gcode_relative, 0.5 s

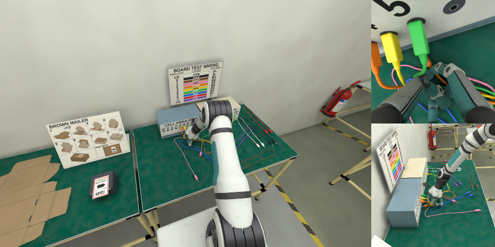R 746 -108 864, 45 17 -87, -83 -28 -49, 39, tips 0 28 100, 7 -2 146, 16 22 109, -16 22 108, -5 -1 145. Base. Camera 21 159 1732, 69 -24 -68, -32 -95 0

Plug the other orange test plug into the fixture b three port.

G91 G1 X-2.0 Y-6.5 Z2.2
M100 (index) -1.5 -0.2 -0.7
M100 (little) 2.5 -0.8 -1.4
